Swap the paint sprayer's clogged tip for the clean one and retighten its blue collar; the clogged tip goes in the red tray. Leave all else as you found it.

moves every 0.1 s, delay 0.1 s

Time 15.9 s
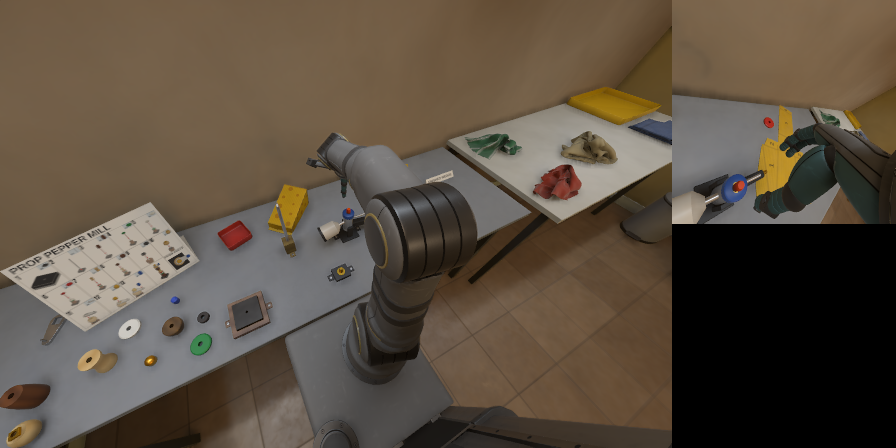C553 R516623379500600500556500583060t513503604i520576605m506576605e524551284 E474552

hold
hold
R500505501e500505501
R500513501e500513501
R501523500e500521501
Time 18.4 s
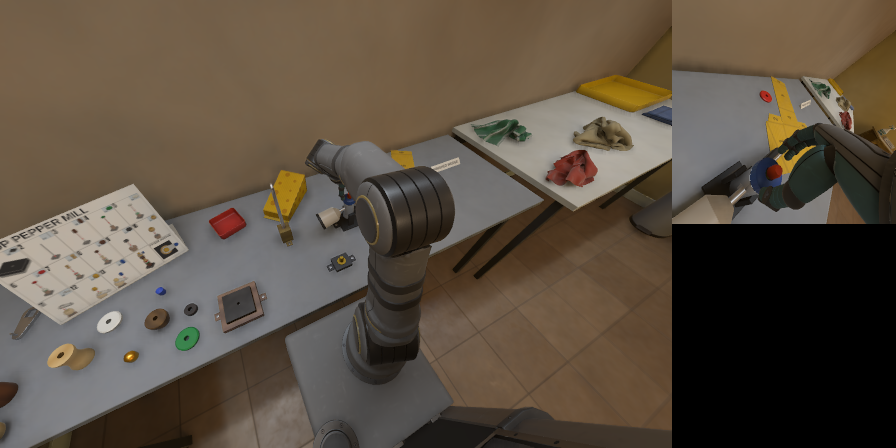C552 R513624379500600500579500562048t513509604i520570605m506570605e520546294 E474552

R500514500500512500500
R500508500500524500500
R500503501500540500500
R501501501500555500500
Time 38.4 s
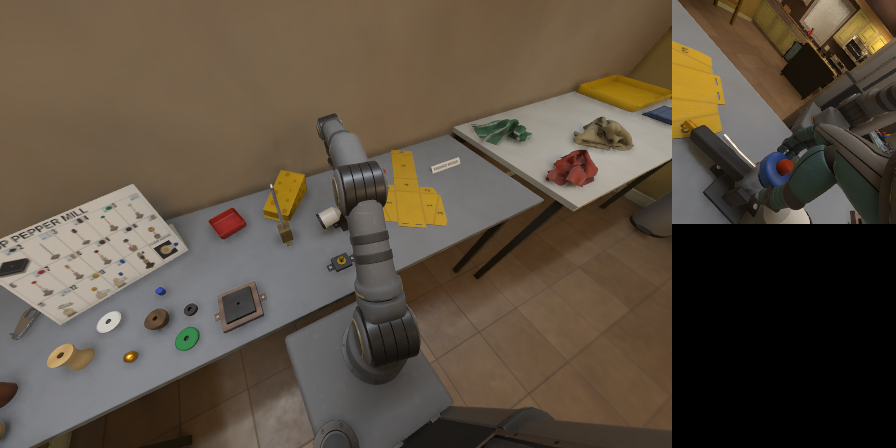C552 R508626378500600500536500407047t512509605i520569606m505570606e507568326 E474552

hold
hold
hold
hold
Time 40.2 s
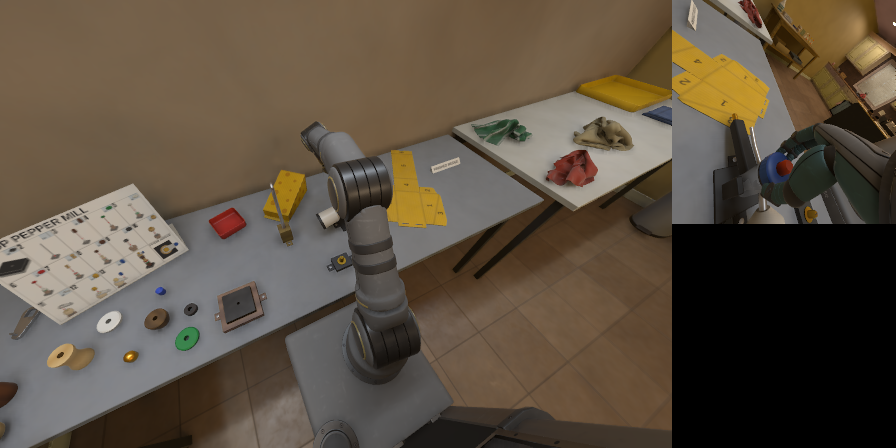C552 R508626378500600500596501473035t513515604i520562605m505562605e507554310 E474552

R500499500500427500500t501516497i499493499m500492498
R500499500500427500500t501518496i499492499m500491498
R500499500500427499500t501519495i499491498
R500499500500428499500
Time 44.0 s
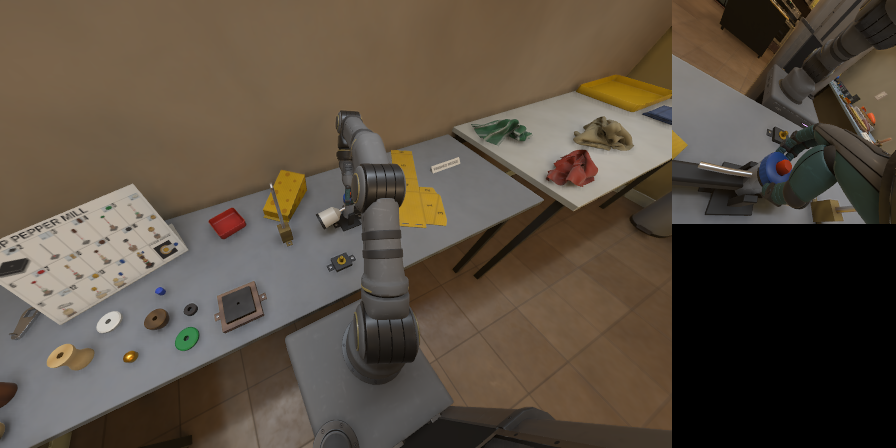C552 R508626378500600500493500400037t512515604i521564605m506564606e516570328 E474552

R500500500500518500500t500498500i500502500m500502500
R500500500500531500500t500498500i500502500m500502500
R500500500500546500500t500495500i499505500m500504500
R501500500500558500500t501496500i499504500
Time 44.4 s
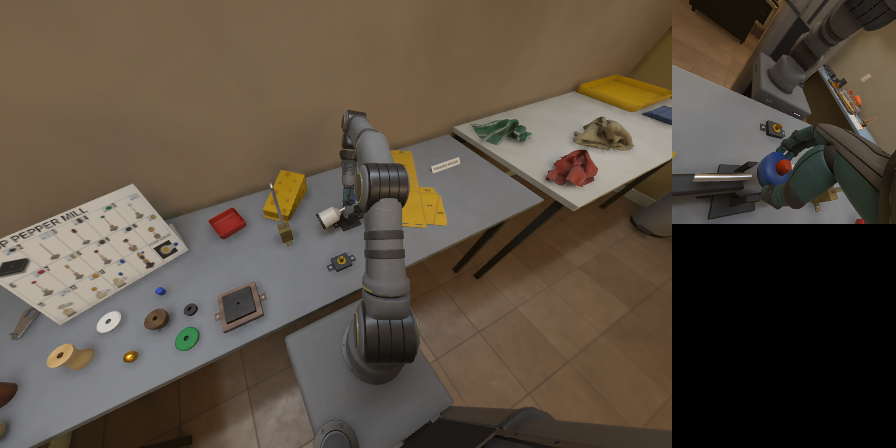C552 R507626378501600500466500406042t512512604i521567605m506567606e518569327 E474552

R501499500500566501500
R500499500500570501500
R500499500500571501500
R500499500499571501500
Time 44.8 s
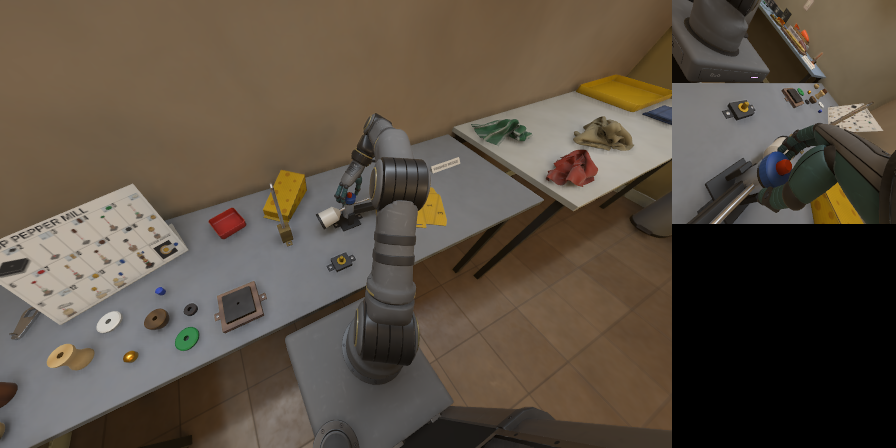C552 R507626378500600500412501453047t513509604i520569605m506569606e523559318 E474552

R501499500499571500500
R501499500500571500500
R501499500500571500500
R501499500500571500500
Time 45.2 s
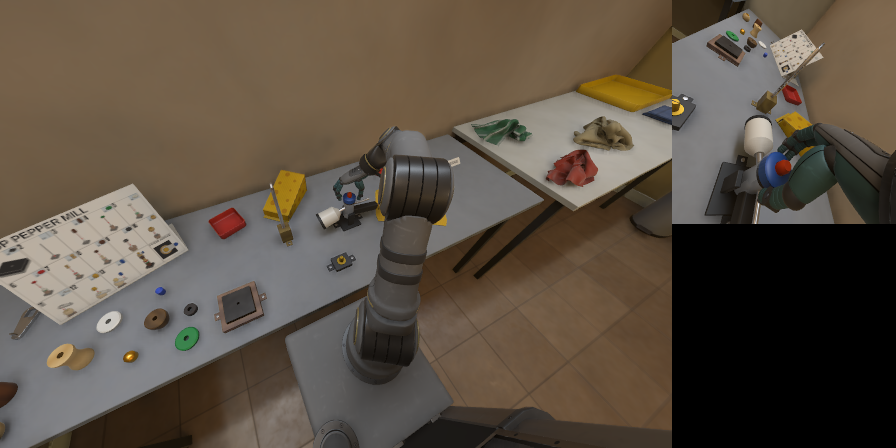C552 R512626379501600500403501526047t513509604i520569605m506569606e528550303 E474552

R501500500500571500500
R501500499501569500500
R501500500501561500500
R501499500501551500500
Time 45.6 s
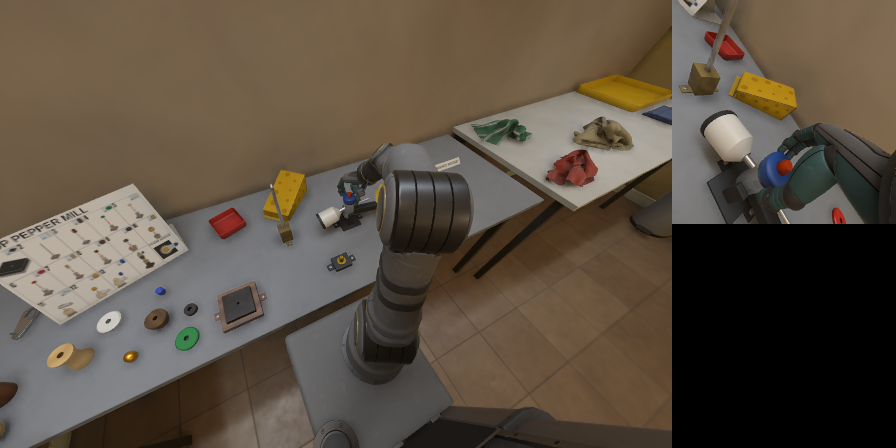C552 R513627378501600498447502585047t513509604i520569605m506569606e525545288 E474552

R500499501501544500500
R499498502502540500500
R498498502502538501500
R499498502502534501500
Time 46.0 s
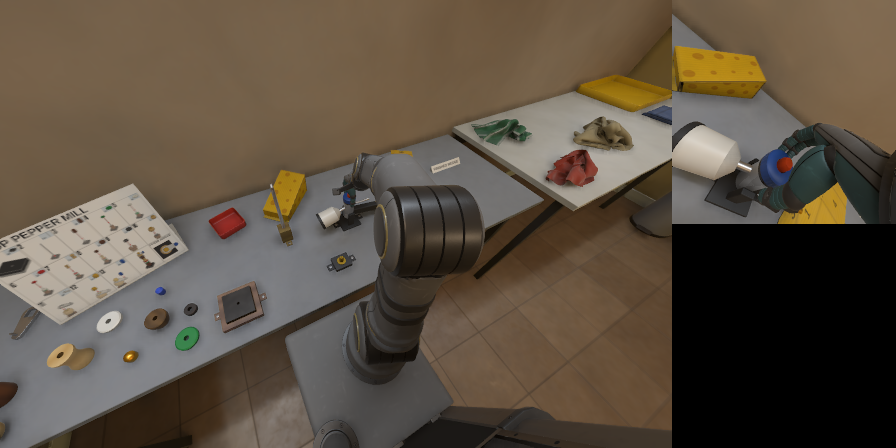C552 R513627378501600498490502599047t513509604i520569605m506569606e524544283 E474552

R500498502502524501500
R500499502501514500500
hold
hold
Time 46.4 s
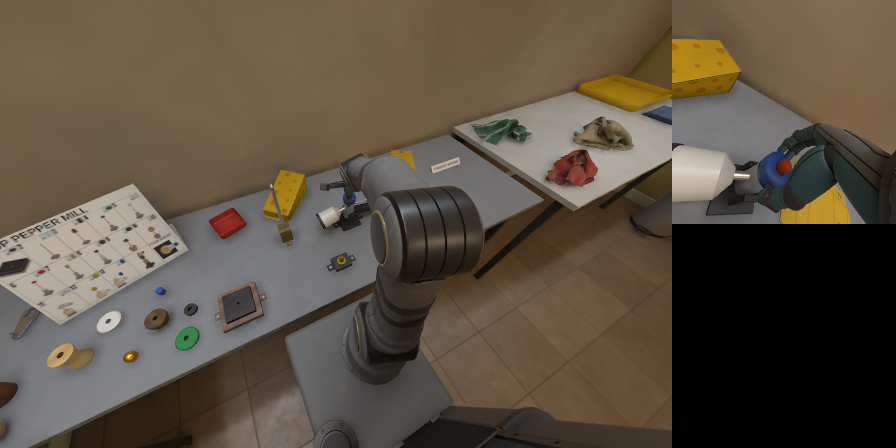C552 R513626378500600500511500599047t513509604i520569605m506569606e523544283 E474552

hold
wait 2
R501500501500499500500t500505500i500496500m500496500
Rt500506500i500495500m500495500
R501500501500498500500t500506500i500495500m500495500
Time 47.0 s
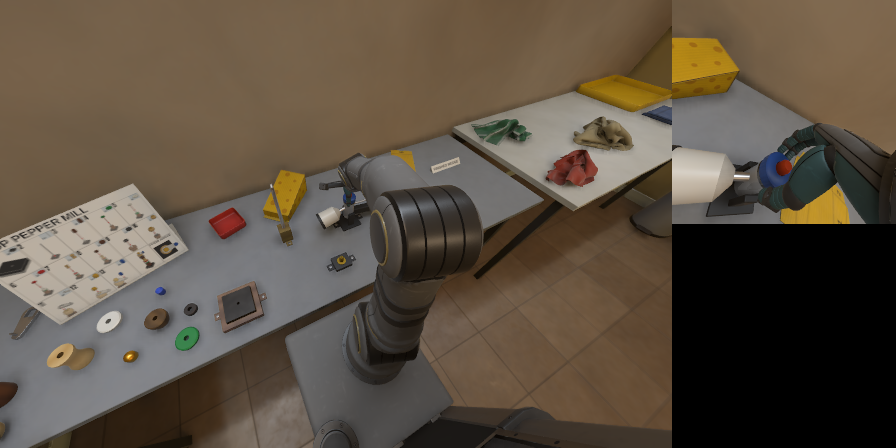C552 R513626379500600500511500599043t513511604i520567605m506567606e523544283 E474552

R500500500500496500500t500505500i500495500m500494500
R500500500500488500500t500499500i500495500m500494500
R500500500500479500500t500503500i500498500m500498499
R500500500499470500500t500510498i499495499m500495498
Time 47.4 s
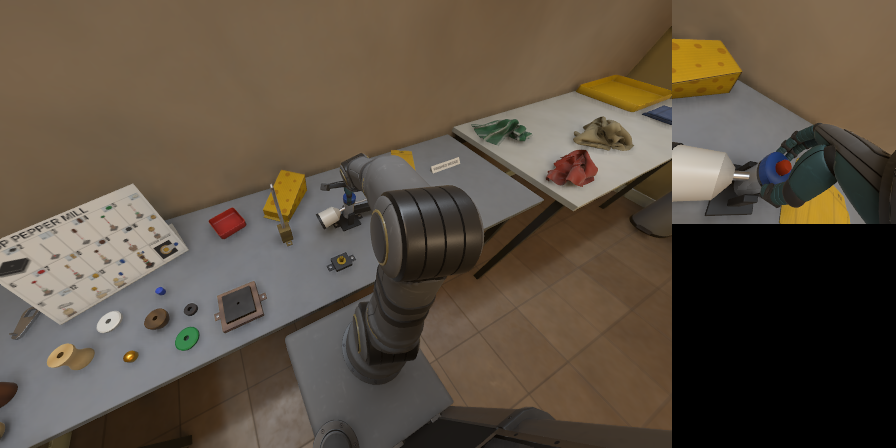C552 R513626379500600500504500600037t513513605i520563606m506563606e524544283 E474552

R500500500500465500500t501518496i499492498m500492497
R500500501500463500500t501518496i499490498m500490497
R500499501501458501500t500517496
R500499501501448501500
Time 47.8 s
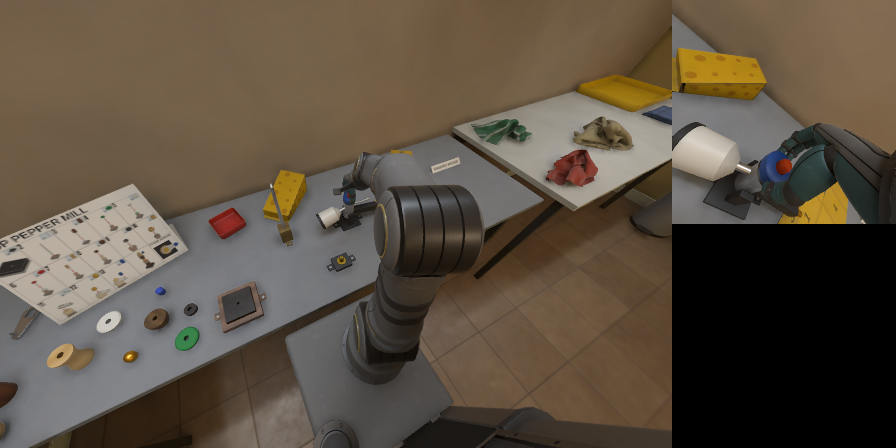C552 R513626378501600499468502595034t514517604i520564605m506563605e524544286 E474552

R500499501501438501500
R499499501501431501500
R499499501501428502500
R500499501500427502500
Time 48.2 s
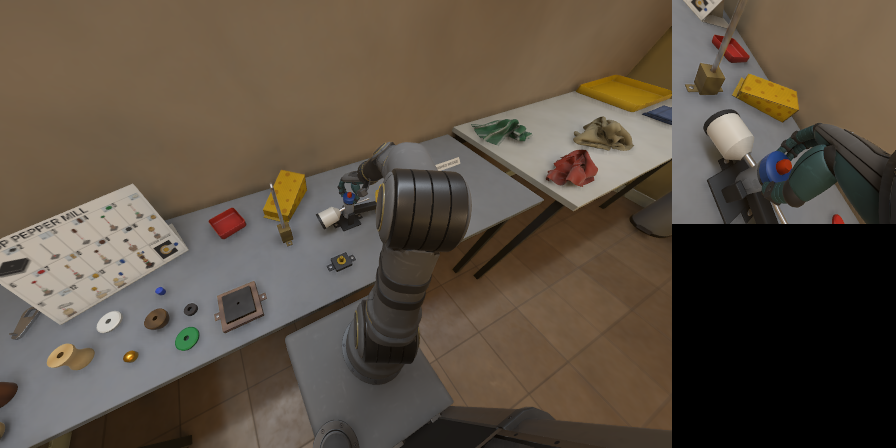C552 R513626379501600499417501556034t513516604i520563605m506563605e527548298 E474552

R500499500500426501500
R500499500500426501500
R500499500500426501500
R501499500500427500500
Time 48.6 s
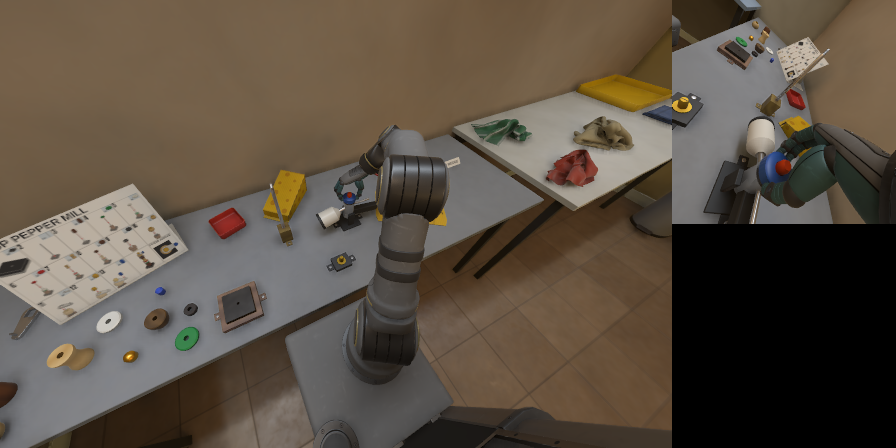C552 R512626379500600500402500480034t513516604i520563605m506562605e529557315 E474552

R501499500500427500500
R501499500499427500500
R501499500499430500500
R501498500499439500500
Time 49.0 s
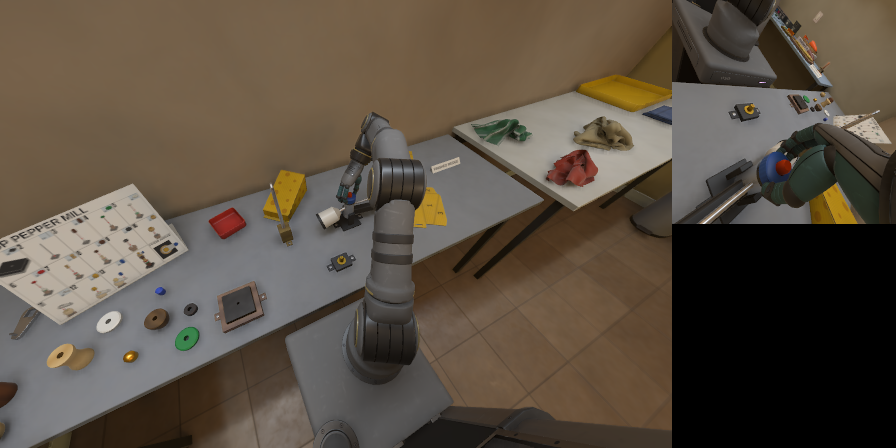C552 R508626378500600500445500417034t513516604i520563605m506562605e520567326 E474552

R500497500500453500500
R500496500500470500500
R500496500
hold
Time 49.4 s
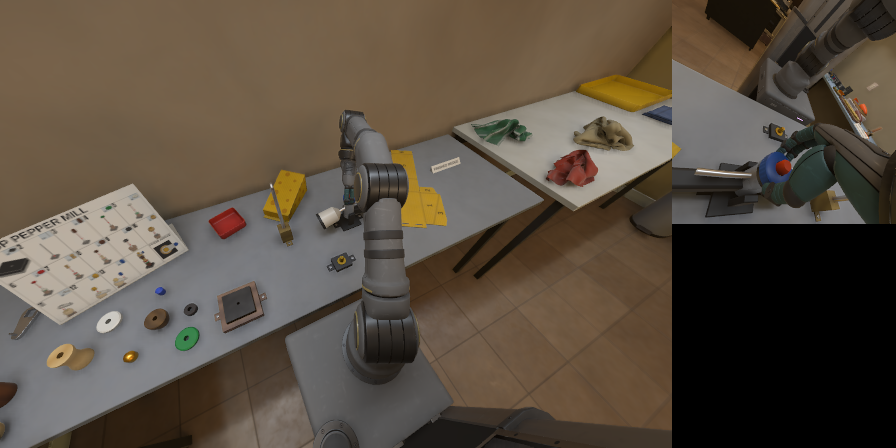C552 R508626378500600500491500400034t513516604i520563605m506563605e516570328 E474552

R501496500
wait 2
R501498500t501516497i499492499m500492498
R501500500500501500500t500507499i500496499m500496499
R500500500500504500500t500499500i500500499m500500499
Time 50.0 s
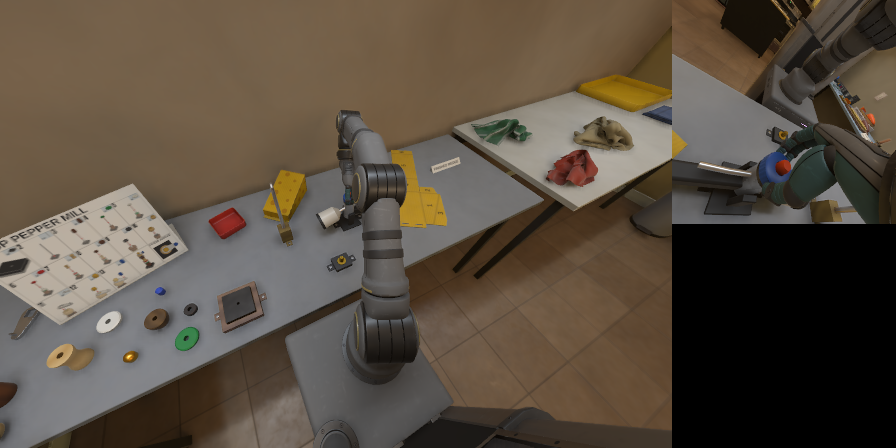C552 R508625378500600500494500400035t513516604i520563605m506563606e516570328 E474552

R500500500500508500500t500499500i500501500m500501500
R500500500500517500500t500498500i500502500m500502500
R500499500500529500500t500498500i500502500m500502500
R500500500500543500500t500496500i500504500m500504500
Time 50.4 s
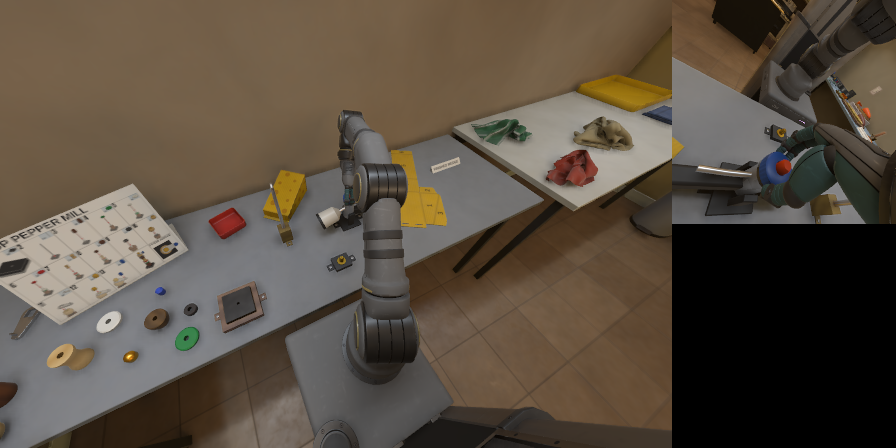C552 R508626378500600500483500401039t512513604i521565605m506565606e518569328 E474552

R501500500500554500500m500504500
R500499500500561500500
R500499500499564500500i499501500
R500499500499566501500e507468467
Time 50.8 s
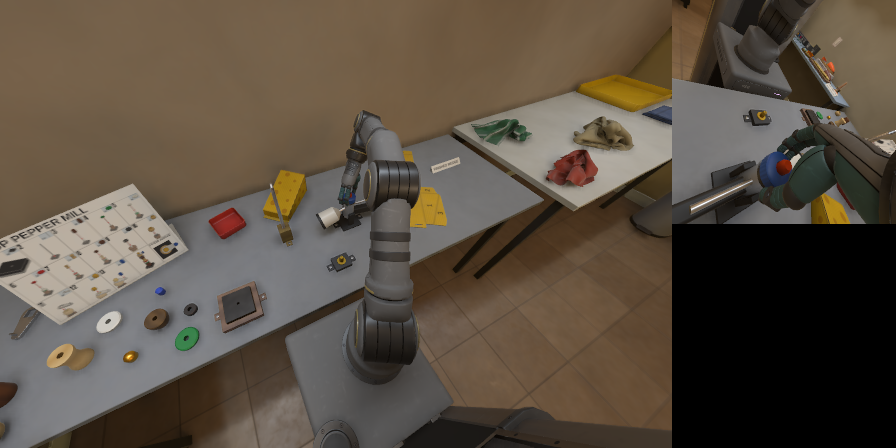C552 R508626378501600501433501426046t512510604i521569605m506569606e522563322 E474552

R500499500500566501500
R501499500500566501500
R501499500500566500500
R501499500500566500500
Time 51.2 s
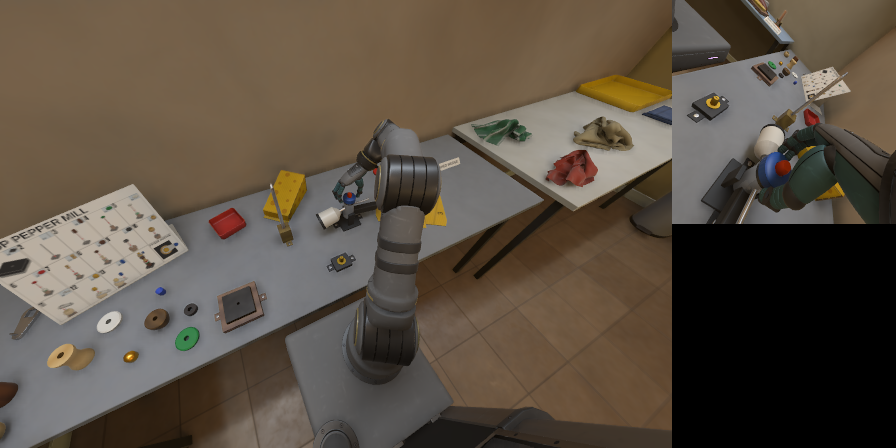C552 R507626378500600500401500488047t512510604i520569605m506569606e523553309 E474552

R501499500500564500500
R501500500500557500500
R501500500500546501500
R501500500501530501500
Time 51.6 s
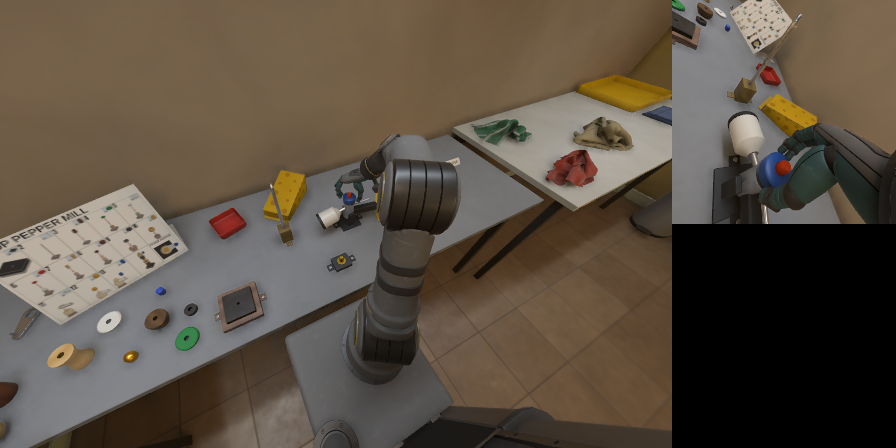C552 R513626379500600499414501552047t512510604i520569605m506569606e526547296 E474552

R501499501501516500500
hold
hold
R500500500
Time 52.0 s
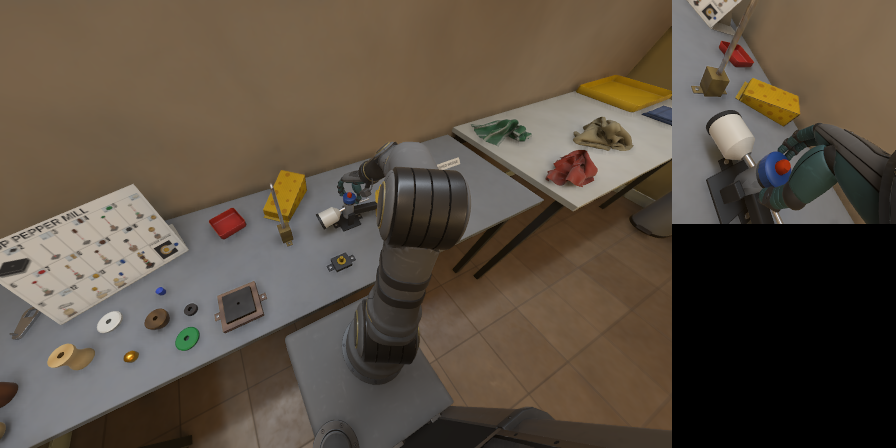C552 R513626379500600500426500567047t512510604i520569605m506569606e526546293 E474552

hold
Rt500503500i500497500m500497500
Rt500505500i500495500m500495500
R499500500499499500500t500505500m500495500
R499500500499498500500t500505500i500495500m500494500
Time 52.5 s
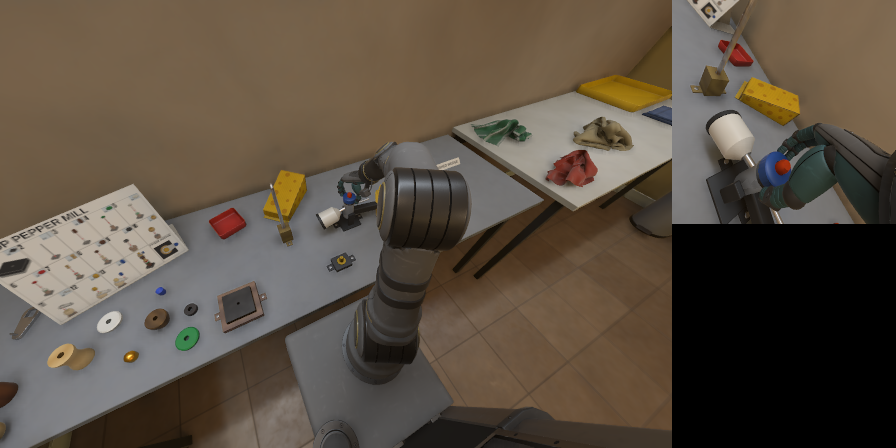C552 R513626379500600500426500567040t512513604i520566605m506566606e526546293 E474552

R499500500500496500500t500504500i500498500m500494500
R500500500500489500500t501503500m500498499
R500500500500478500500t501511498i500496499m500495498
R500500500500462500500t502518496i499492499m500492497
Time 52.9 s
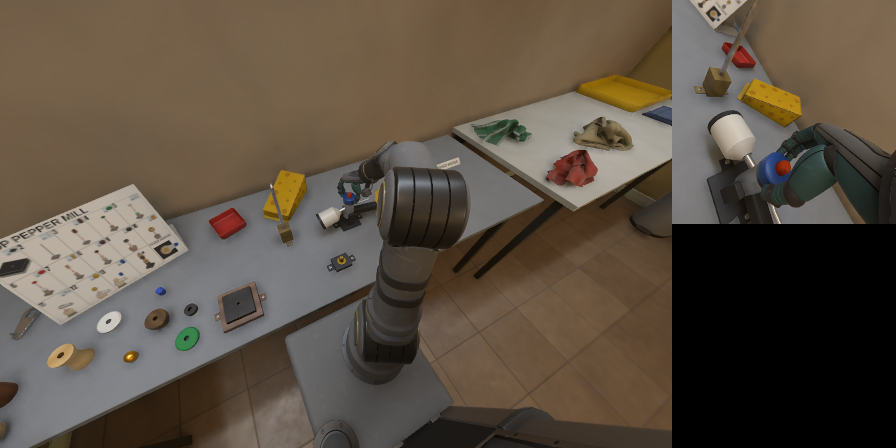C552 R513626378500600500422500562037t513514605i520564605m505564606e526546295 E474552

R500500500500448500500t501513498i500494499m500494498
R500500500500438501500
R500500500499434501500m500494498
R500500500499432501500t500515497i499494499m500493498
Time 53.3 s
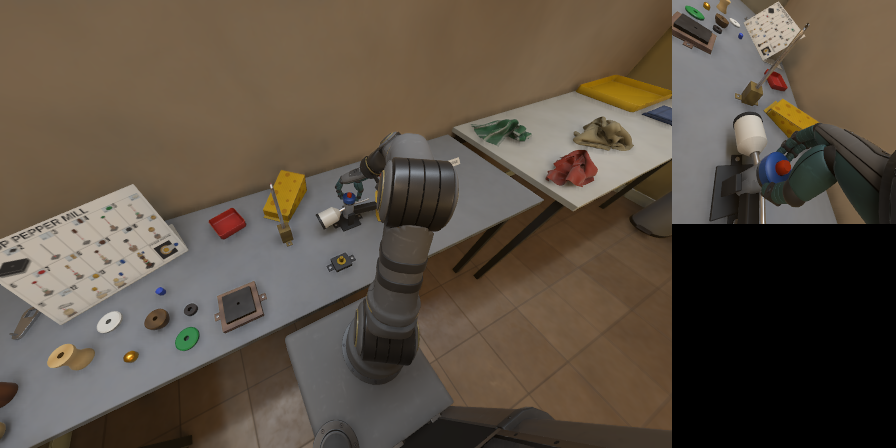C552 R513626379501600500401501512035t513515605i520563605m505563605e528552308 E474552

R500500500499432501500t500517496i499493499
R500500500500432500500t501518496i499492499m500492498
R500500500500432500500
R500500500500432500500
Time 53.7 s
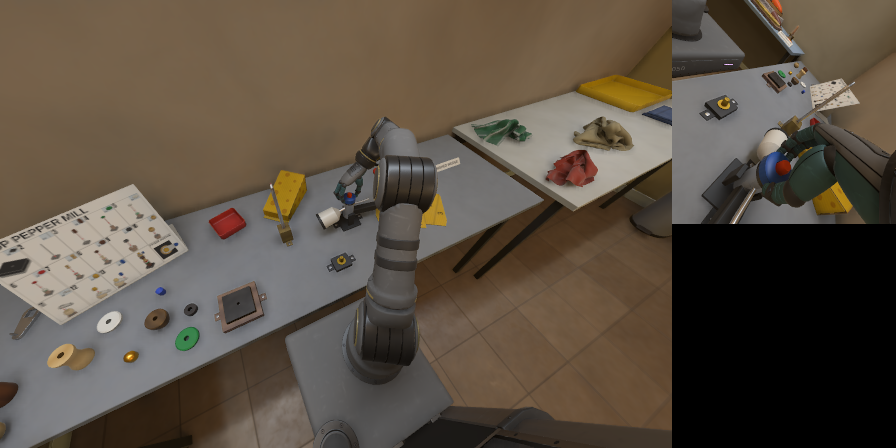C552 R513626378500600500419500442035t512516604i520563605m505563605e528563322 E474552

R500500500499433500500
R500499500499441500500
R500498500499452500500
R500497500499469500500
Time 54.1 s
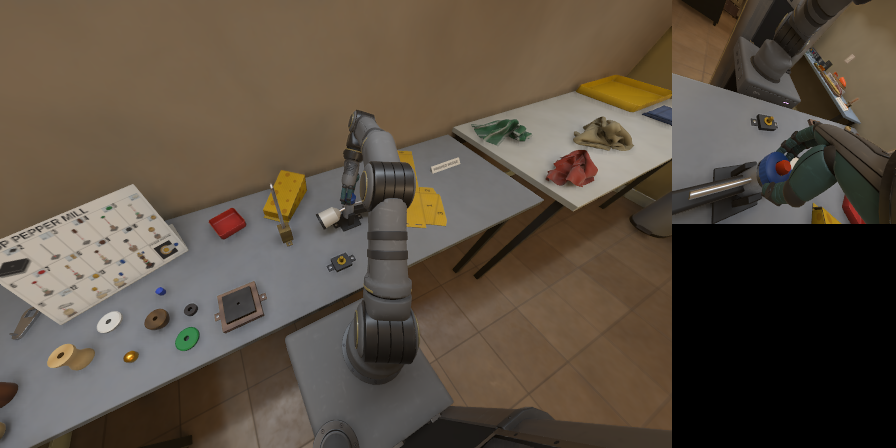C552 R508626378500600500474500403035t512516604i520563605m506563605e517569328 E474552

R500496500
R500497500500493500500
hold
hold
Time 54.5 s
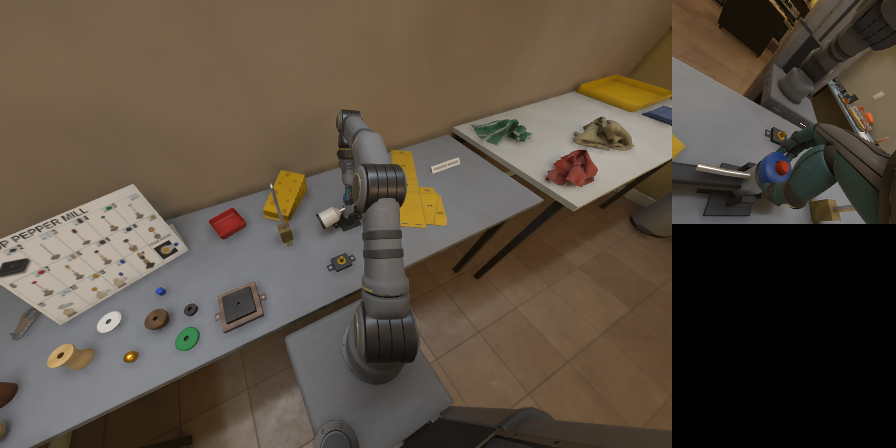C552 R508625378500600499494499400035t512516604i520563605m506563605e516570328 E474552

hold
hold
R500496500500504500500t501515497i499493499m500493498
R500493500500508500500t501513498i499494499m500494499
R501488500500514500500t501511498i499495499
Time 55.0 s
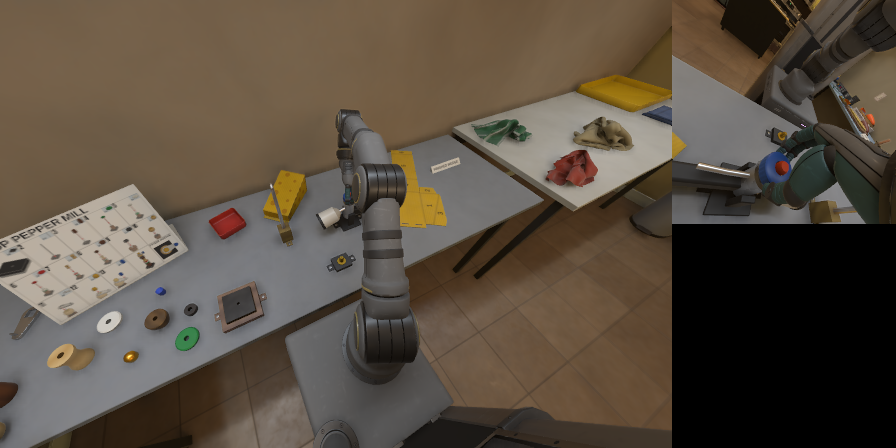C552 R507624378500600500493500400035t512516604i520563605m506563605e516570328 E474552

R500485500500519500500t501510498m500495499
R500482500500523500500i499496499
R500481500500524500500t501509498
R501479500500524500500m500496499
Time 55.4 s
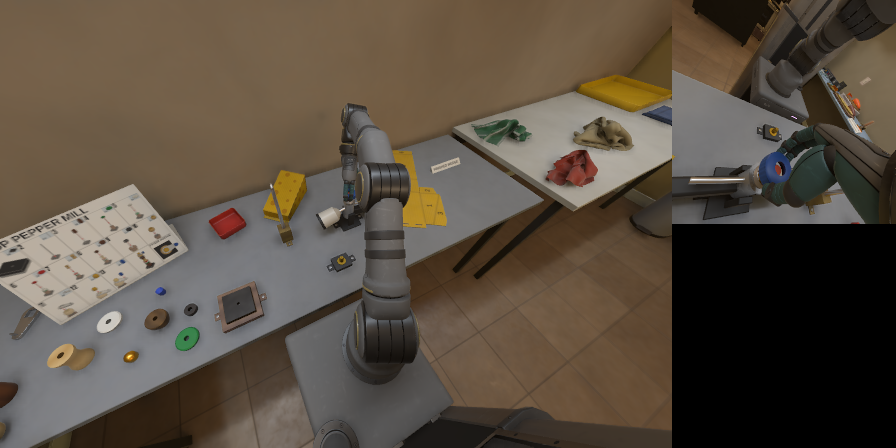C552 R507620378500600500473500404035t512516604i520563605m506563605e518568327 E474552

R502478498500523500500
R507479491500520500500t501508499
R513484481500518500500
R521499468500519500500i500496500
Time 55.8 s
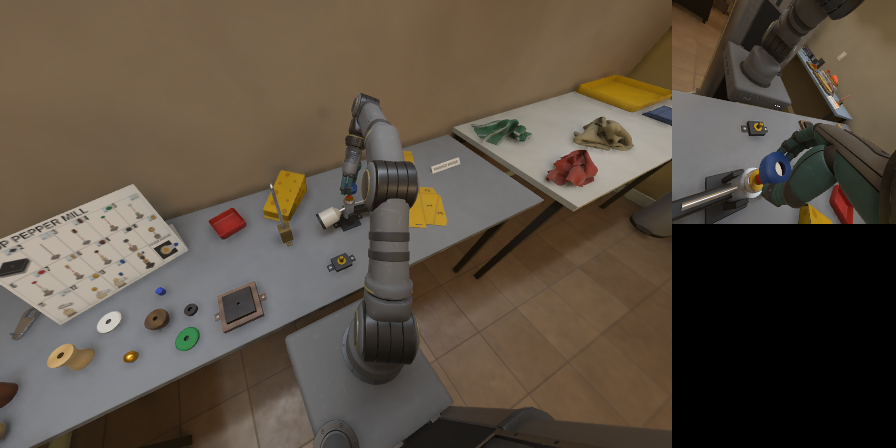C552 R509613377500600500451500413036t513515604i520563605m506564605e521563322 E474552

R526516459499521500500
R528534457499524500500
R526546459500525500500
R522555465500525500500
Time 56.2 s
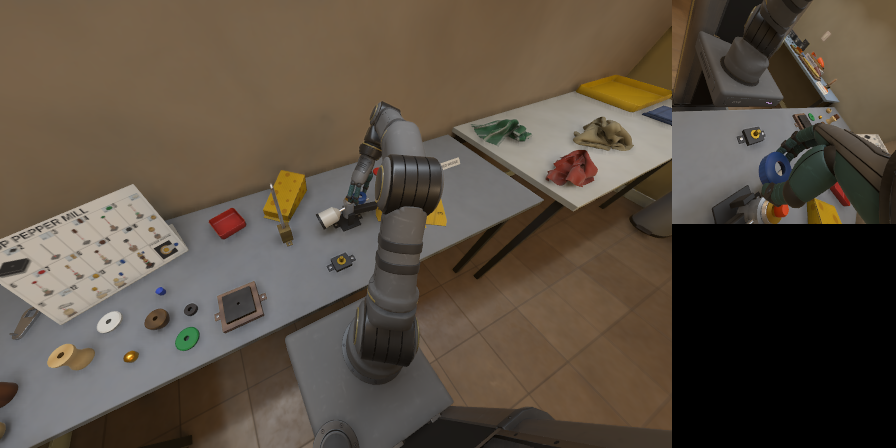C552 R521619366500600500433500426036t513515604i520563605m506563605e530554310 E474552

R518560471500525500500
R514564478499524500500
R510564484499524500500
R506557489500520500500
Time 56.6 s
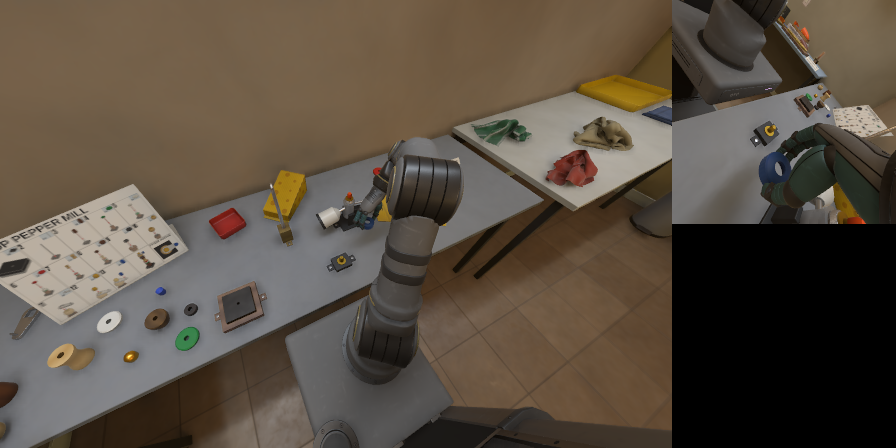C552 R527638357500600500416499446036t513515604i520563605m506563605e533553308 E474552

R504546494500516499500
R502533497500510499500
R501523499
R500513500
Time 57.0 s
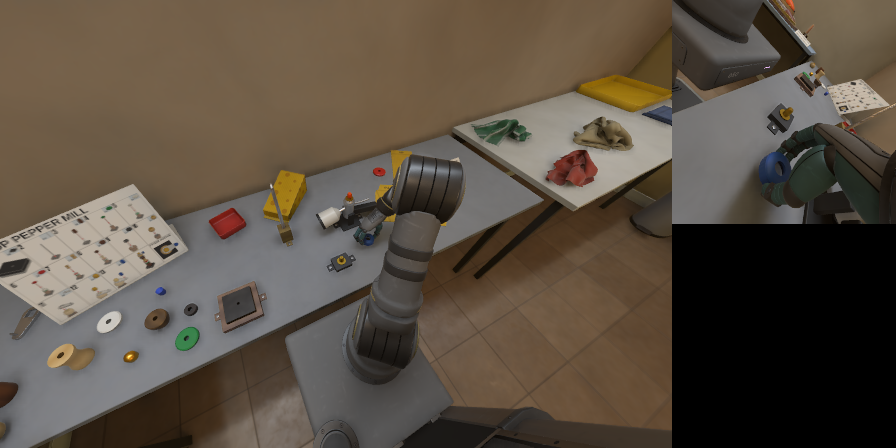C552 R528653355500600499408500462036t513515604i520563605m506563605e535555311 E474552

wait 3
Rt500506499i499497499m500497499
R500501500500499500500t500502500i500499500m500499500
Rt500499500i500501500m500501500
R500499500t500499500i500502500m500502500
